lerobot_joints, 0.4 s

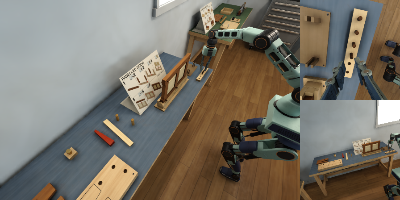R joints 11 55 -17 59 21 74 -146, 627 -183 87, -4 13 -99, -90 -44 -3, 27. Torso joints 308. Base. Camera 426 953 835, 37 -56 -74, -83 -56 1
{"j1.pos": 11.5, "j2.pos": 54.7, "j3.pos": -17.4, "j4.pos": 59.3, "j5.pos": 21.2, "j6.pos": 73.5, "j7.pos": -145.8, "grip.pos": 20, "t1.pos": 308.1, "forward.pos": 0.0, "left.pos": 0.0, "turn_left.pos": 0.0}

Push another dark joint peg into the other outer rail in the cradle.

{"j1.pos": 13.5, "j2.pos": 57.7, "j3.pos": -17.3, "j4.pos": 54.4, "j5.pos": 21.4, "j6.pos": 78.4, "j7.pos": -144.5, "grip.pos": 20, "t1.pos": 308.2, "forward.pos": -0.2, "left.pos": 0.0, "turn_left.pos": 0.0}
